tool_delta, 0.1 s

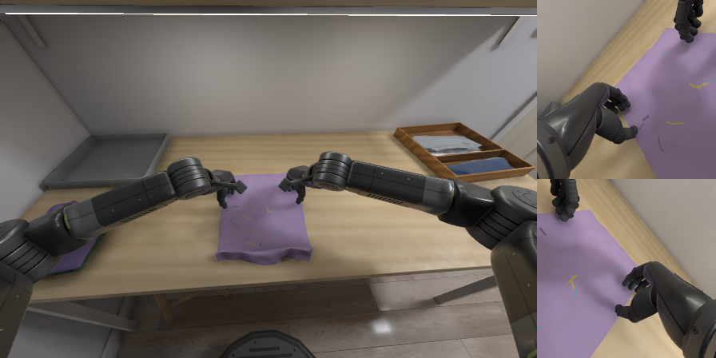R 90 475 389, 0 100 1, -34 -1 94, 40, tips 15 19 125, 21 74 125, 4 75 125, -13 75 122, -28 77 109. L -126 475 372, 1 100 1, -18 1 -98, 40, tips 15 -19 124, 21 -74 125, 4 -74 125, -13 -74 122, -27 -77 109. Base. Head -3 36. Camera 497, 1 72 69, 100 -1 0

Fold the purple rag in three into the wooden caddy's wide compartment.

R500501509500500500499t500500500i500500500r500500500l499499500 L500499508500500500499t500500500i500500500m500500500l500500500 B500500500 E500500
